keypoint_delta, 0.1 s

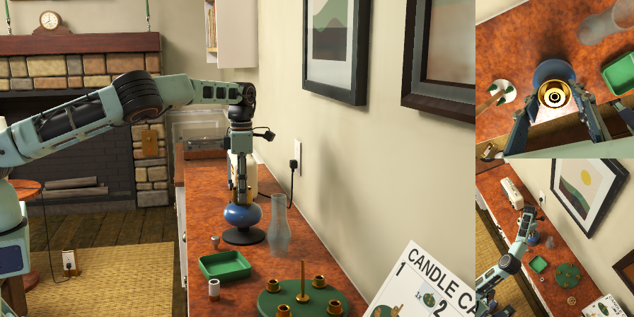R 2 402 1228, -1 100 -1, 2 -1 -100, 58. Camera 542, -1 24 97, 100 3 0

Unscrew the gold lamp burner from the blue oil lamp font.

R499503500470500479530500519
